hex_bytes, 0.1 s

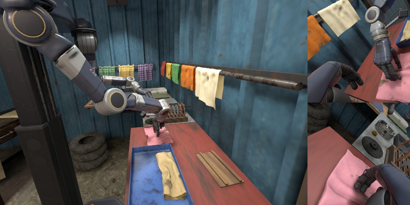R -1 455 832, 0 100 0, -18 0 98, 37, tips 15 22 124, 23 74 125, 6 75 124, -10 40 65, -22 39 59. L -60 319 1006, 29 93 -24, -72 38 58, 45, tips 15 -17 124, 24 -77 125, 6 -77 125, -10 -40 66, -21 -39 60. Base. Camera 1290, -1 29 96, 100 5 0

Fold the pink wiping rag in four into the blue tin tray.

800800800800800800FFF8008008007FD7EF80E8007F080A8008007F2800800800800800800800800800888800800800800800800800800800800800800800800800800800800
